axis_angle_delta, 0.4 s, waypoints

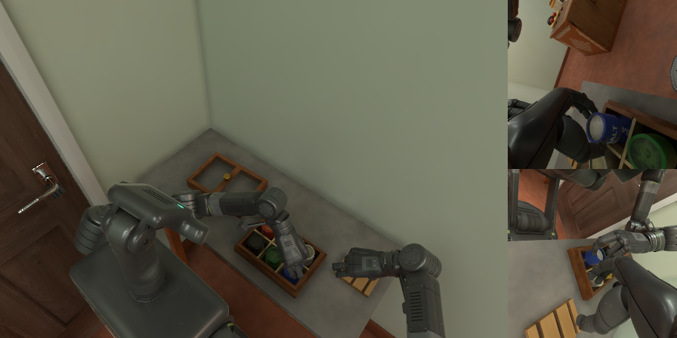R 449 -260 137, 25 18 -95, -58 82 0, 61, tips 15 8 124, 24 85 126, 6 85 125, -10 40 66, -21 39 60. L 379 -109 94, 26 -16 -95, 53 85 0, 46, tips 15 -15 124, 24 -77 126, 6 -76 125, -10 -43 56, -22 -42 51. Camera -45 -315 1072, 49 42 -76, 66 -75 1

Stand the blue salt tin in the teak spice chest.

right position: 0.0 0.0 0.0; rotation: -1.00 0.00 0.06 0.1; gripper: 6.2; thumb: 0.0 0.0 0.0; index: 0.0 0.0 0.0; middle: 0.0 0.0 0.0; ring: 0.0 0.1 0.0; little: 0.0 0.0 0.0
left position: 0.0 0.0 -2.7; rotation: 0.02 1.00 0.00 0.6; gripper: 3.2; thumb: 0.1 -1.8 -0.3; index: -0.1 1.0 -0.1; middle: 0.0 1.0 -0.2; ring: 0.0 0.0 0.0; little: 0.0 0.0 0.0
